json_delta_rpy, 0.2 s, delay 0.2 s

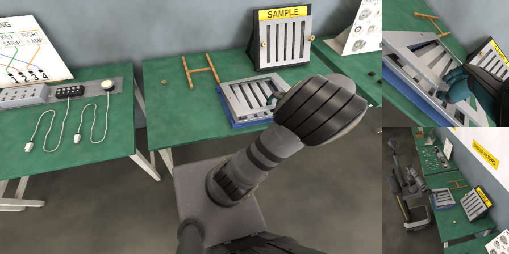R 323 -300 76, 0 0 -100, 100 -1 0, 15, tips 13 25 104, 19 54 105, 5 52 105. Base. Camera 5 143 602, 49 -11 -86, -22 -98 0

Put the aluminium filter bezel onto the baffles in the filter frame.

{"arm": {"position": {"x": -1.3, "y": -0.2, "z": -10.3}, "rotation": {"roll": 1.2, "pitch": -0.3, "yaw": -0.2}, "grip": 0.00}}
